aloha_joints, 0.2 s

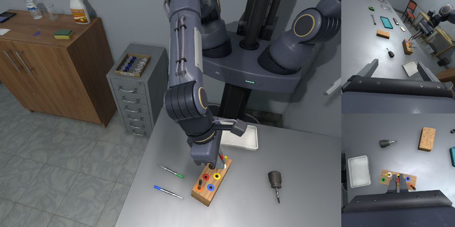R joints -18 67 -1 48 8 66 96, 613 63 143, -7 43 -90, 99 15 0, 7. L joints 45 2 -12 134 68 55 59, 352 321 220, 73 -45 -50, -30 -88 36, 110. Torso joints 519. Camera 888 75 632, -57 -32 -75, -45 89 -3
[0.791, 0.032, -0.201, 2.333, 1.191, 0.954, 1.034, 1.00, -0.307, 1.176, -0.017, 0.845, 0.144, 1.157, 1.670, 0.06, 0.519]

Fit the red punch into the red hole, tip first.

[0.791, 0.031, -0.201, 2.333, 1.191, 0.953, 1.035, 1.00, -0.284, 1.160, -0.027, 0.843, 0.152, 1.156, 1.685, 0.00, 0.519]
